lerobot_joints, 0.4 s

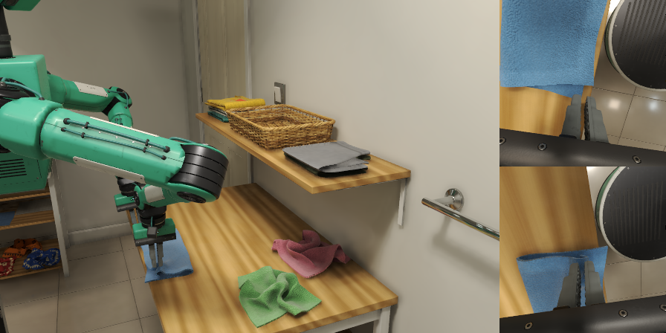R joints 74 27 -119 118 57 -64 13, 369 -73 56, 0 5 -100, -100 1 0, 7. L joints 72 46 -121 128 44 -64 7, 352 179 61, 8 -6 -99, -100 0 -8, 6. Torso joints 720. Base. Camera 228 -1192 679, 34 89 -30, 93 -37 -2
{"right_j1.pos": 73.9, "right_j2.pos": 27.0, "right_j3.pos": -119.0, "right_j4.pos": 118.2, "right_j5.pos": 56.9, "right_j6.pos": -64.4, "right_j7.pos": 12.5, "right_grip.pos": 6, "left_j1.pos": 71.7, "left_j2.pos": 45.9, "left_j3.pos": -120.8, "left_j4.pos": 128.1, "left_j5.pos": 44.1, "left_j6.pos": -63.6, "left_j7.pos": 7.0, "left_grip.pos": 5, "t1.pos": 720.1, "forward.pos": 0.0, "left.pos": 0.0, "turn_left.pos": 0.0}

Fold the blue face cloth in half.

{"right_j1.pos": 75.0, "right_j2.pos": 25.0, "right_j3.pos": -118.3, "right_j4.pos": 112.7, "right_j5.pos": 61.0, "right_j6.pos": -64.4, "right_j7.pos": 8.3, "right_grip.pos": 0, "left_j1.pos": 74.7, "left_j2.pos": 43.4, "left_j3.pos": -120.7, "left_j4.pos": 120.6, "left_j5.pos": 54.8, "left_j6.pos": -61.0, "left_j7.pos": -0.4, "left_grip.pos": 0, "t1.pos": 720.4, "forward.pos": 0.1, "left.pos": 0.2, "turn_left.pos": 0.0}
